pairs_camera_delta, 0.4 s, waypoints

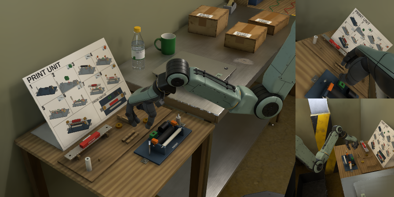R -21 87 1200, 2 82 57, -87 -26 41, 29, tips 19 32 148, 31 80 150, 8 80 150, -13 48 80. Base. Camera 813, -2 -83 -56

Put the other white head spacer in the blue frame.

position x=-122 y=+48 z=-69 rotation rx=-1.1 ry=-5.1 rz=-3.2 grip=+1 thumb thumb_x=+0 thumb_y=+0 thumb_z=+0 index index_x=+0 index_y=+0 index_z=+0 middle middle_x=+0 middle_y=+0 middle_z=+0 ring ring_x=+0 ring_y=+0 ring_z=+0 | base forward=+0 left=+0 turn_left=+0.0
